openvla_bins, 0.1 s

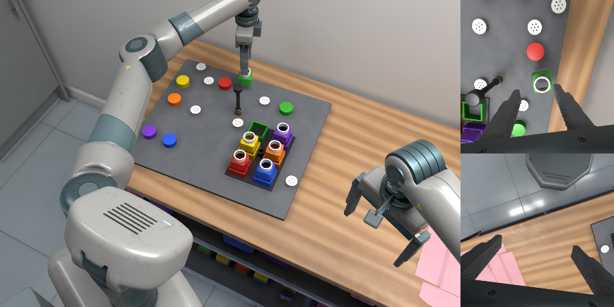R 295 165 917, 2 56 83, -59 -66 46, 128. L 49 -288 1426, 2 57 82, 14 -81 56, 61. Base. Camera 1958, -2 -56 -83

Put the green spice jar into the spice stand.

128 128 128 128 128 128 255 128 128 130 128 128 128 121 128 128 128
